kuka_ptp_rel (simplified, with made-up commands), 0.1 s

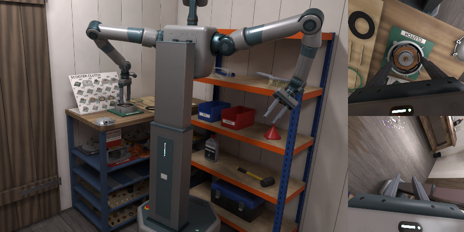R joints 11 112 -77 124 -71 62 -34, 16 -529 1044, -64 30 -71, -31 74 60, 42. L joints 75 127 -128 132 -122 48 -58, 73 564 953, 0 0 -100, -95 -30 0, 105. Torso joints 892. Base. Camera -1505 -943 1470, 80 54 -28, 57 -82 4

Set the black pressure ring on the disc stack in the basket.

R: GRIP(42.6)
L: PTP_REL {A1 -0.56, A2 0.22, A3 0.99, A4 0.34, A5 0.64, A6 0.28, A7 -0.24}
L: GRIP(115.0)
